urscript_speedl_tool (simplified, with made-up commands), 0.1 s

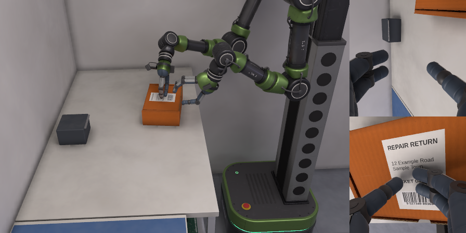R -69 797 1433, -9 97 -22, 15 23 96, 13, tips 0 -15 146, 12 14 147, -12 17 147. L 12 702 1248, -86 50 7, 50 86 -4, 49, tips 0 34 146, 12 -33 146, -12 -33 146. Base. Camera 892, -1 54 84, 100 2 0

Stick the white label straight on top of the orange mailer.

right: speedl(in_tool([-0.110, -0.002, -0.038, 0.00, 0.00, 0.00]), a=5)
right: rq_move(227)
right: set_thumb([0.000, 0.000, 0.000])
right: set_index([0.000, 0.000, 0.000])
right: set_middle([0.000, 0.000, 0.000])
left: speedl(in_tool([-0.003, 0.001, 0.002, 0.00, 0.00, 0.00]), a=5)
left: rq_move(155)
left: set_thumb([0.000, 0.000, 0.000])
left: set_index([0.000, 0.000, 0.000])
left: set_middle([0.000, 0.000, 0.000])
set_base([0.000, 0.000, 0.00])
